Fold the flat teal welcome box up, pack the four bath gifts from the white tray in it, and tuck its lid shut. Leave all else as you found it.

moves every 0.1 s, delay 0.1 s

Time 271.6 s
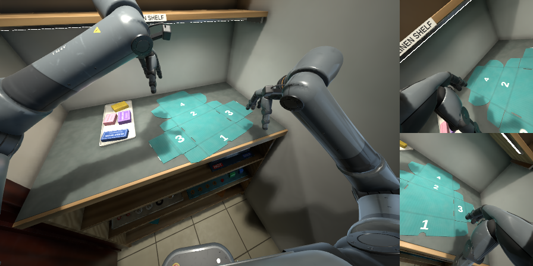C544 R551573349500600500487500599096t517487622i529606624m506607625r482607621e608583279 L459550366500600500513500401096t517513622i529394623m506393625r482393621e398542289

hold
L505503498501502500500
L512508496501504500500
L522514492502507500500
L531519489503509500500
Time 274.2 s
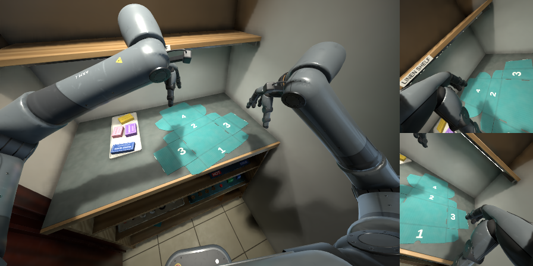C544 R551571349500600500487500599096t517487622i529606624m506607625r482607621e608582280 L475558360501600505496505400096t517513622i529394623m506393625r482393621e400547290

R500479500e500479500 L500479500e499480500
R500479500e500479500 L500479499e499480500
R500480500e500480499 L500480500e499480499
R500479500e500479500 L500479500e499479500
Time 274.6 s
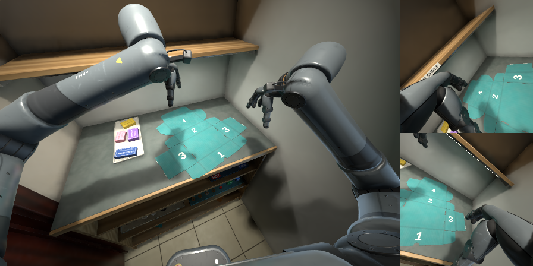C544 R551571349500600500487499599096t517487622i529606624m506607625r482607621e608582280 L475558360501600505496505400096t517513622i529394623m506393625r482393621e400547291

R500479500e500479500 L499479500e500479500
R500479500e500479500 L500478500e500479500
R500479500e500479500 L500479500e500479500
R500480499e500480500 L500480499e499480500
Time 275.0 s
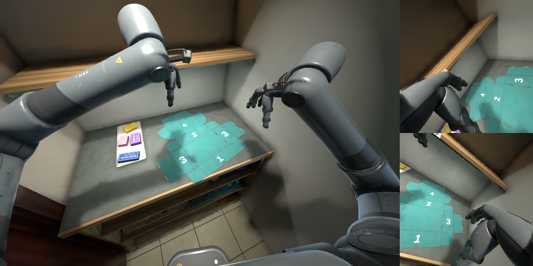C544 R551571349500600500487500599096t517487622i529606624m506607625r482607621e608583280 L475558360501600505496505400096t517513622i529394623m506393625r482393621e400548291

R500480499e500481500 L500481499e499481500
R500481500e500481499 L500481500e500481500
R499479500e500479500 L500479500e500479500
R499479500e500479500 L500479500e500479500
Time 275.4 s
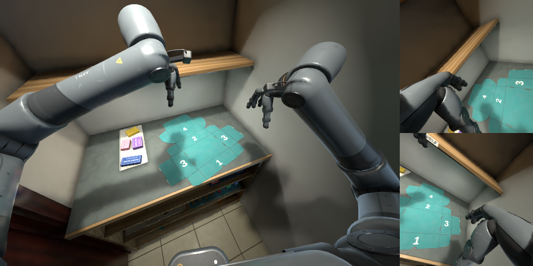C544 R551572349500600500487500599096t517487622i529606624m506607625r482607621e608582280 L475558360501600505496505400096t517513622i529394623m506393625r482393621e400547291

R500480500e500479499 L500480500e499479500
R500482500e501480497 L500482500e499480499
R500486500e501483496 L500486500e498483499
R500491499e500489498 L500491499e499489499
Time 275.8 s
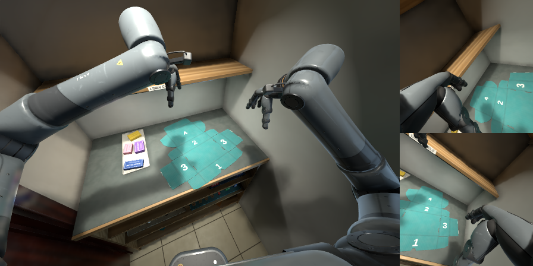C544 R551573349500600500487500599096t517487622i529606624m506607625r482607621e608583279 L475560360501600505496505400096t517513622i529394623m506393625r482393621e400548290

hold
L500499500
R500499501
hold
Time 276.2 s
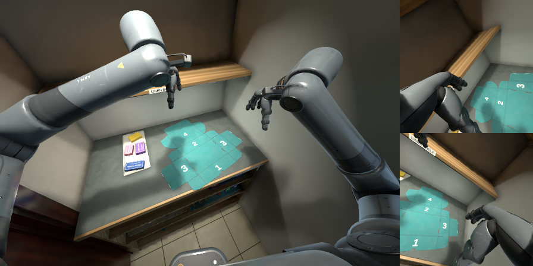C544 R551573349500600500487500599096t517487622i529606624m506607625r482607621e608583279 L475560360501600505496505400096t517513622i529394623m506393625r482393621e400548290

hold
hold
L500500500500501500500
L501504499499502500500
L502511498499504500500
